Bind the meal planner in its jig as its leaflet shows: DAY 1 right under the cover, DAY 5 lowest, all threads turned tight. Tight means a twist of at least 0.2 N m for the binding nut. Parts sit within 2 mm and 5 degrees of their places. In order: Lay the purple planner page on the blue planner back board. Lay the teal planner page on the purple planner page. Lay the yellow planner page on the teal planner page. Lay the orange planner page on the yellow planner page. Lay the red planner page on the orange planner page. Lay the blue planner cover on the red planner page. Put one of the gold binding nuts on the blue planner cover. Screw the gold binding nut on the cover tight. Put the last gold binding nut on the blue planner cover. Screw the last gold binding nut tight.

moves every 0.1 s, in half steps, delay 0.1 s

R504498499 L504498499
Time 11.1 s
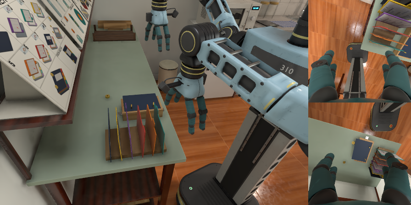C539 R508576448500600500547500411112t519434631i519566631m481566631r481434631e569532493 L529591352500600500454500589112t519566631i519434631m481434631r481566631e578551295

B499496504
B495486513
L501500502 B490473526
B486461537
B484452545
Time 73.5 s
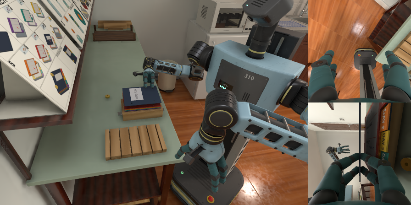C539 R502639453504512401497599512000t519495630i519507631m481507630r481494630e576641506 L541618324500600500433500574112t519566631i519434631m481434631r481566631e615581311

R502502499511500504500
R502490496522500505500
R503484495526500506500
hold
hold
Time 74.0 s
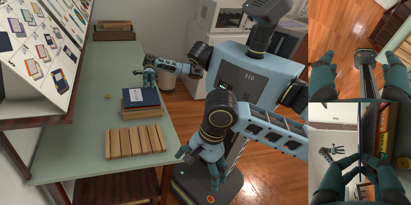C539 R502638452503525403494597525000t519495630i519507631m481507630r481494630e575639509 L541618324500600500433500574112t519566631i519434631m481434631r481566631e615581311

R503498497
hold
hold
R502482499
R502466499
R502468499t500519490i500469478
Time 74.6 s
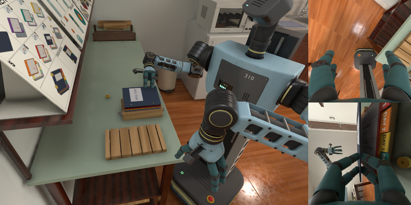C539 R502637452503527404493596527000t519495630i519507631m481507630r481494630e575638509 L541618324500600500433500574112t519566631i519434631m481434631r481566631e615581311

hold
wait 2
R503498500
hold
R504502502497500500500
R503510503492500499500
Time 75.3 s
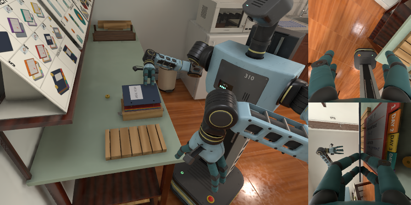C539 R502634452503527404493596527000t519495631i519507631m481507630r481494630e574638510 L541618324500600500433500574112t519566631i519434631m481434631r481566631e615581311

R503516503487500498500
R501520504485500497500
R501520504486500496500
R501520504487500498500
R501518502
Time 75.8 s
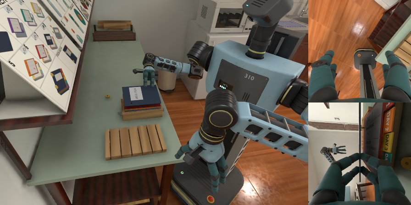C539 R502637452504518402495598518000t519495631i519507631m481507630r481494630e576641507 L541618324500600500433500574112t519566631i519434631m481434631r481566631e615581311

R503516500
R503506497507500502500
R505494496520500504500
R503488495524500506500
R503490497
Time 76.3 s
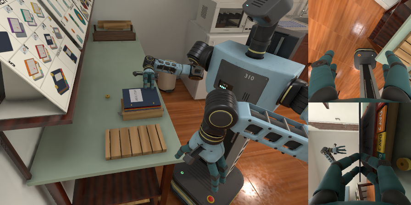C539 R502639452503522402495597522000t519495631i519507631m481507630r481494630e576639508 L541618324500600500433500574112t519566631i519434631m481434631r481566631e615581311

hold
hold
hold
R503496500t500517491i500471480m500473482r500526483
Rt500508497i500486493m500487494r500513494
R503496500t500499500i500501500m500501500r500499500
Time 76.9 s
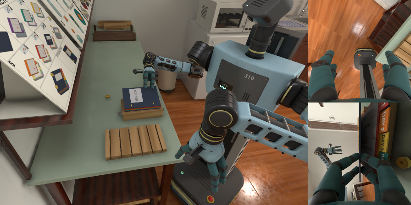C539 R502638452503527404493596526000t519494631i519507631m481507631r481494630e575639509 L541618324500600500433500574112t519566631i519434631m481434631r481566631e615581311

Rt500497500i500503500m500503500r500497500
Rt500496500i500504500m500504500r500496500
R501500502t500493500i500506500m500506500r500493500
R499502508
R499506517r500496500
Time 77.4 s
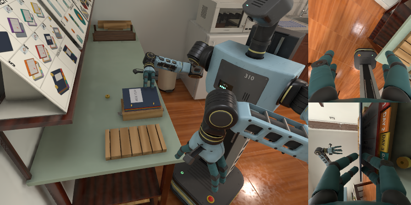C539 R502638452503527404493596526011t519487631i519514631m481514631r481487631e575639509 L541618324500600500433500574112t519566631i519434631m481434631r481566631e615581311

R497510524
R496514529
R494514536
R492512543
R492494546i500499500
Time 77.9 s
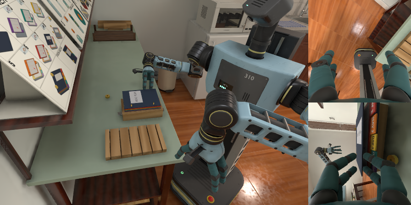C539 R501641459503526404493596526014t519486631i519516631m481516631r481486631e574638509 L541618324500600500433500574112t519566631i519434631m481434631r481566631e615581311

R492472549m500499500
R492440543
R494420536
R497434521
R501462510500500500500
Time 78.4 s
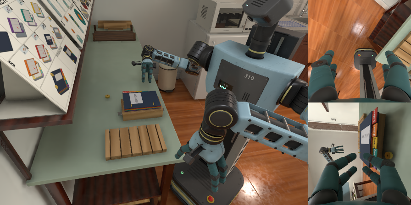C539 R499630468503527404493596527013t519486631i519515631m481515631r481486631e571635513 L541618324500600500433500574112t519566631i519434631m481434631r481566631e615581311

hold
hold
hold
hold
R473498505500510521500t500488500i500512500m500512500r500488500
R438498511502520543500t500486500i500513500m500513500r500486500e487518488
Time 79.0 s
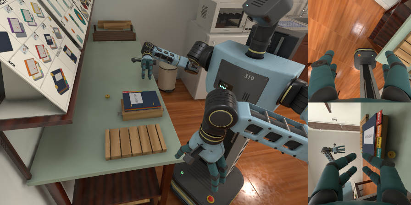C539 R498629468501527404491596527017t519483631i519517631m481516631r481484631e570635513 L541618324500600500433500574112t519566631i519434631m481434631r481566631e615581311

R409502514507528564500e478524480
R395508513515530574500r500494500
R392516505528524579500
R390522497538518578500
R393528488548508575500m500501500
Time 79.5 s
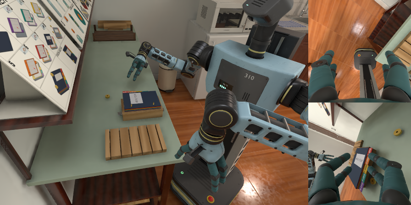C539 R475631470471531410452576542040t519472631i519528631m481527631r481472631e563640509 L541618324500600500433500574112t519566631i519434631m481434631r481566631e615581311

R397534480555498571500
R406542472563486565500
R413546466566476557500
R422550461567470548500
R429552460562466539500
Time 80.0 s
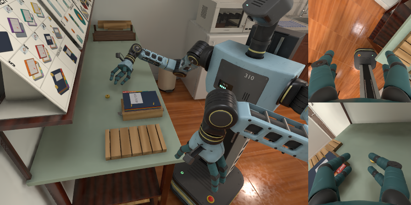C539 R454641464462551423421525556040t519472631i519528631m481528631r481472631e548637510 L541618324500600500433500574112t519566631i519434631m481434631r481566631e615581311

R439552462550470528500
R450548466537478519500
R469532479522488510500
hold
hold
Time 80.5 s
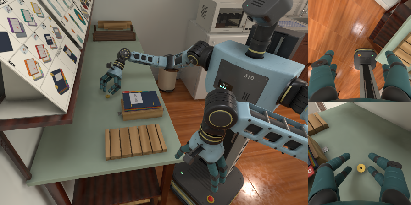C539 R444650459465565432411500546040t519472631i519528631m481528631r481472631e537631511 L541618324500600500433500574112t519566631i519434631m481434631r481566631e615581311

R503500500501500502500
hold
hold
R496514493500506500500
R492528488500510500500
R494534490500510500500
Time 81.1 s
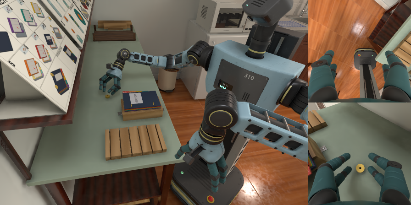C539 R444652458464565433412500547040t519472631i519528631m481528631r481472631e537632511 L541618324500600500433500574112t519566631i519434631m481434631r481566631e615581311

R498530494
R502518499
hold
hold
hold
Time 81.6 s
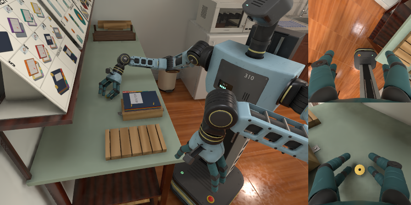C539 R443657457462565434414500550040t519472631i519528631m481528631r481472631e538633510 L541618324500600500433500574112t519566631i519434631m481434631r481566631e615581311

hold
Rt500512500i500488500m500488500r500512500
hold
Rt500506500i500495500m500494500r500505500
Rt500504499i500492498m500493498r500507498
Rt500506498i500489496m500489496r500511496
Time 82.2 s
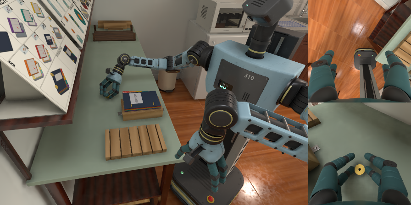C539 R443657457462565435414500550021t519482631i519518631m481520631r481480631e538633510 L541618324500600500433500574112t519566631i519434631m481434631r481566631e615581311

Rt500508497i500487495m500486495r500514495
hold
Rt500502499r500512496
Ri500499500
hold
R507488502
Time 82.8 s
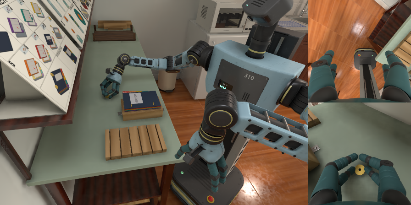C539 R443657457462565435414500550001t519489628i519506627m481518631r481482630e538633510 L541618324500600500433500574112t519566631i519434631m481434631r481566631e615581311

R512472505
R527454511500498500500
R544440515500494500500
R563430512500490500500
R581420502500486500500
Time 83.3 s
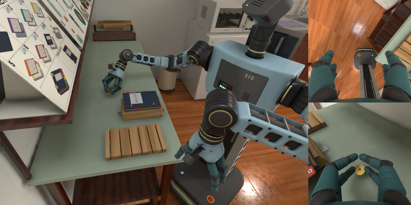C539 R449648459463565434413500549001t519489628i519506627m481518631r481482630e542632512 L541618324500600500433500574112t519566631i519434631m481434631r481566631e615581311

R593416479500478500500
R600418452500472500500
R597432423500462500500
R591450400499456498500
R579470389499448498500
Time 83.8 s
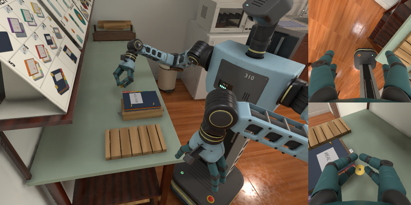C539 R469633448477565428405499530001t519489628i519506627m481518631r481482630e545631514 L541618324500600500433500574112t519566631i519434631m481434631r481566631e615581311

R569490386499444498500
R557506397499444498500
R546520412499446498500
R534522437497456500500
R520514465
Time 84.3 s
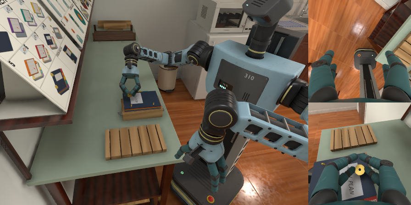C539 R480634428506565425400500492001t519489628i519506627m481518631r481482630e533626513 L541618324500600500433500574112t519566631i519434631m481434631r481566631e615581311

hold
hold
hold
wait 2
R503500495
R505500490
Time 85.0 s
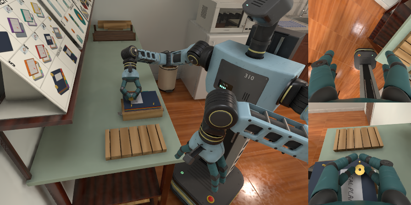C539 R481635426510565424401500487001t519489628i519506627m481518631r481482630e532626512 L541618324500600500433500574112t519566631i519434631m481434631r481566631e615581311

R505500488
R504498486
R504500486
R504500486
R504500486
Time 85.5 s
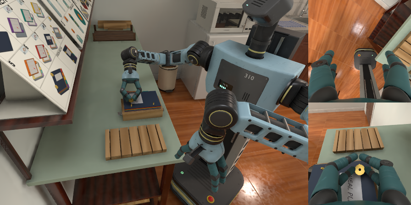C539 R482635423510565424401500487001t519489628i519506627m481518631r481482630e531626512 L541618324500600500433500574112t519566631i519434631m481434631r481566631e615581311

R506500485
R506500485
R505498488
R504500489
R505502490
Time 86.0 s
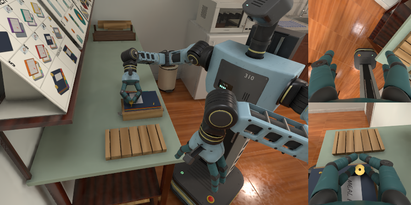C539 R482635420510565424401500487001t519489628i519506627m481518631r481482630e529625511 L541618324500600500433500574112t519566631i519434631m481434631r481566631e615581311

R502506493
R503510497
R503512500
R503512500
R503508500
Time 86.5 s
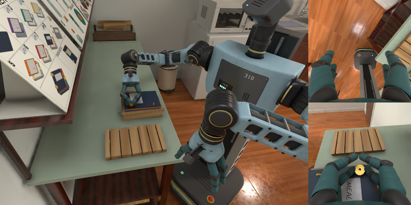C539 R482638419510565424401500487001t519489628i519506627m481518631r481482630e530625511 L541618324500600500433500574112t519566631i519434631m481434631r481566631e615581311

hold
hold
hold
R503498495525514502500i500499499m500487495
R502500487549532503500t500503499i500496498m500483493r500516494
R500500484567556498500i500495498
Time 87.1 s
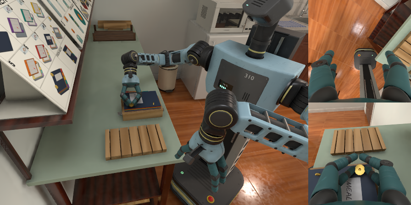C539 R482638419507570429400500491001t519489628i519506627m481518631r481482630e527621512 L541618324500600500433500574112t519566631i519434631m481434631r481566631e615581311

R497502484570574493500m500483493r500516494
R492502488569588486500
R488504492567598477500t500496502i500506503m500492498r500507498e405258413
R483506499564604467500t500493502i500510503m500496499r500502499e425276377
R484506500556608461500t500495501i500507502m500494498r500505498
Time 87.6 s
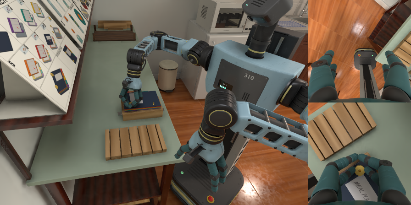C539 R480640418489597476412502548001t519489629i519506627m481518631r481482630e507579501 L541618324500600500433500574112t519566631i519434631m481434631r481566631e615581311

R488504505535618467500t500502499i500497499m500487496r500513496
R489500512516632481500t500507497i500490496m500483493r500517494
R494498521505642493500
R499496524500646500500i500495497e508498512
R505496525500646500500i500498499e508502519
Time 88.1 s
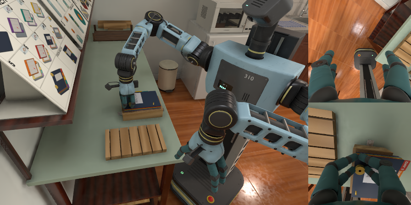C539 R477642420501600500487500599000t519490627i519504626m481518631r481483630e504567490 L541618324500600500433500574112t519566631i519434631m481434631r481566631e615581311

R509496523501646502500t500496502i500506502m500492497r500507498e508502519
R515498521500646500500t500493503i500510504m500496499r500502499
R518498519500646500500t500495502i500507503m500493498r500505498
R523498515500646500500t500502499i500497499m500486495r500512496
R525498511502648499500t500507497i500490496m500482493r500517494
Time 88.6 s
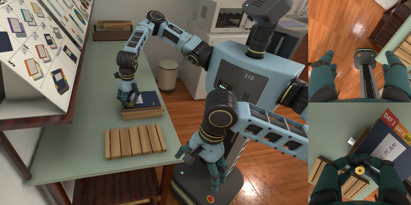C539 R479642425500600499581500559010t519485630i519511629m481519631r481482630e507568495 L541618324500600500433500574112t519566631i519434631m481434631r481566631e615581311

R525498505502648499500
R527498501502648499500e507482496
R526498494500646500500i500498499e505482493
R525498489500646500500t500496502i500506502m500492497r500507498e504472483
R522498486500646500500t500493503i500510504m500496499r500502499e503464476
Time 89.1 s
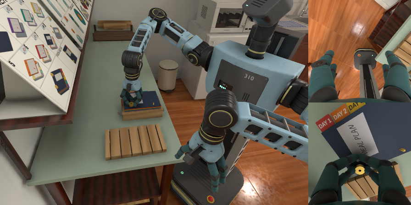C539 R484642425500600500590500455000t519490627i519504626m481518631r481483630e508564495 L541618324500600500433500574112t519566631i519434631m481434631r481566631e615581311

R519498482499648498500t500495502i500507502m500493498r500505498
R513498478499648498500t500502499i500497499m500486495r500513495
R510498478499640498500t500507497i500490495m500482493r500517493
R506498485500598500500m500483493
R504498492500552500500i500495498
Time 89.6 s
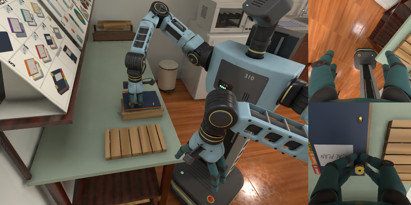C539 R487642421500600500505500400000t519490628i519505626m481517631r481482630e509555487 L541618324500600500433500574112t519566631i519434631m481434631r481566631e615581311

hold
Rt500496502i500506503m500493498r500508498
Rt500493503i500510504m500497499r500503499
Rt500495502i500507503m500494498r500506498
Rt500502499i500497498m500487495r500513495
